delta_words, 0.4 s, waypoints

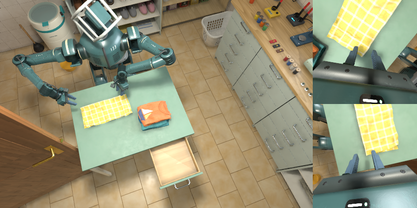R -564 1266 575, 49 87 4, 30 -12 -95, 39. L -259 1282 657, -23 95 -22, -65 2 76, 41. Base. Camera 2184, 0 92 40, 100 0 0

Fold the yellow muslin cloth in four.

R left 12 up 61 away 2 tipaway 7 cw 1 tipright 2 L left 40 up 23 near 46 tipaway 4 ccw 27 tipright 1 open 4 B500500500
